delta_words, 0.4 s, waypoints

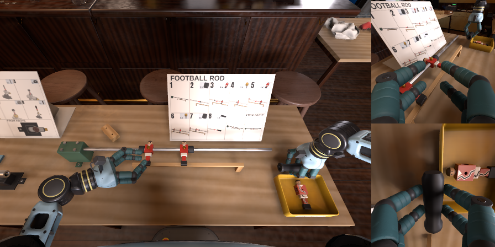R 407 611 237, -1 100 0, -1 0 -100, 25, tips 19 -21 130, 19 21 131, -19 20 131, -19 -20 131. L -147 518 222, 83 27 49, 51 0 -86, 22, tips 19 19 131, 19 -19 131, -19 -19 131, -19 19 131. Base. Head 0 54. Camera 692, 0 81 58, 100 0 0

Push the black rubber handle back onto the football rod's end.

R right 3 up 1 away 75 ccw 1 close 15t500514495i500477491m500479491r500521491 L away 1 open 1i500500500m500500500r500500500 B500500500 E500499
